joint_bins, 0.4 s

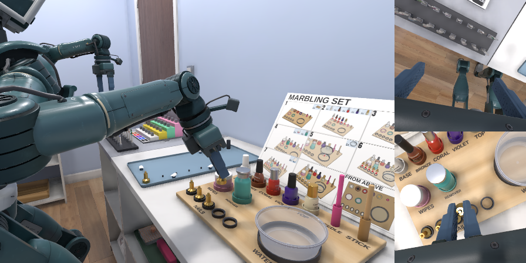R joints 118 110 -113 122 -112 77 40, 350 -515 117, 39 -19 -90, -44 -90 0, 11. L joints 123 53 -101 112 -66 98 -122, 393 223 263, 0 0 -100, 0 -100 0, 110. Torso joints 341. Base. Camera -37 -863 335, 65 72 -23, 74 -67 -1

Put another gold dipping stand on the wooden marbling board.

125 142 102 128 108 104 128 0 128 128 128 128 128 128 128 255 128 128 128 128
